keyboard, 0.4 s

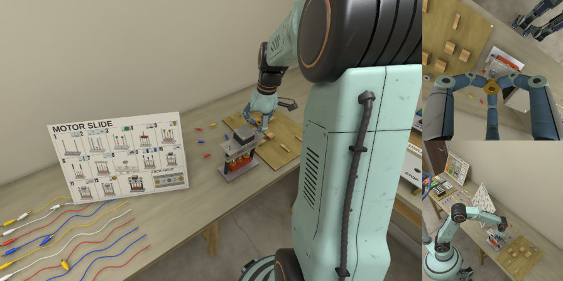R 168 496 519, 0 100 -1, -83 0 -55, 19, tips 0 -20 132, 15 8 132, -14 8 132. Base. Camera 696, 0 74 67, 100 0 0

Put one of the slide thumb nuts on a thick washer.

> f3 s1 e1 x15
